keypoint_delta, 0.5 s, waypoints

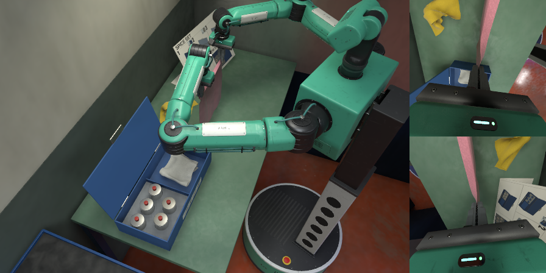R 73 986 1261, 1 100 0, -93 0 37, 2. L -25 987 1018, 0 100 -1, 93 0 -37, 2. Base. Camera 2135, -1 78 62, 100 1 0

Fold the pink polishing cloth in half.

R502500501495500502503500498 L503499503495500501504500498 B500500500
